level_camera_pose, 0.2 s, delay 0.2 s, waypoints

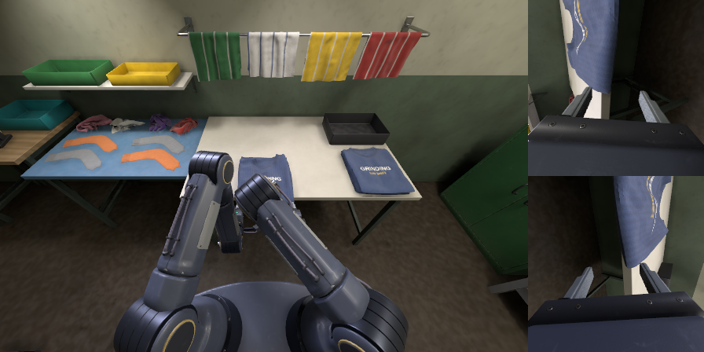R 128 765 439, 1 52 85, 0 -85 52, 78. L -112 763 441, 1 51 86, -1 86 -51, 79. Base. Head 0 49. Camera 1579, 0 75 66, 100 0 0
R532691360501552585500415552078 L472691360501551586499586449079 B500500500 E500500

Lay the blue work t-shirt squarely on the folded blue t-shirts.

R529692372501552586500414552078 L475691373501548588499588452079 E501500
